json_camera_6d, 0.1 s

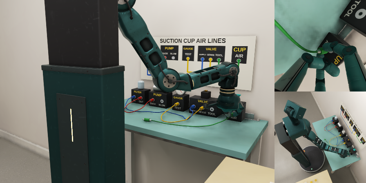R 428 109 1131, 38 60 70, 41 -79 46, 23, tips 0 30 106, 13 8 150, -13 7 150. Base. Camera 376, 0 -98 -20
{"arm": {"position": [0.428, 0.109, 1.131], "rotation": [-0.829, -0.110, 0.548, 0.407, -0.792, 0.456], "gripper": 0.023, "thumb": [0.000, 0.030, 0.106], "index": [0.013, 0.008, 0.150], "middle": [-0.013, 0.007, 0.150]}, "base": [0.000, 0.000, 0.000]}

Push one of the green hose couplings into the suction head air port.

{"arm": {"position": [0.438, 0.107, 1.143], "rotation": [-0.828, -0.110, 0.549, 0.408, -0.791, 0.457], "gripper": 0.009, "thumb": [0.000, 0.030, 0.106], "index": [-0.004, -0.002, 0.139], "middle": [0.004, -0.002, 0.139]}, "base": [0.000, 0.000, 0.000]}
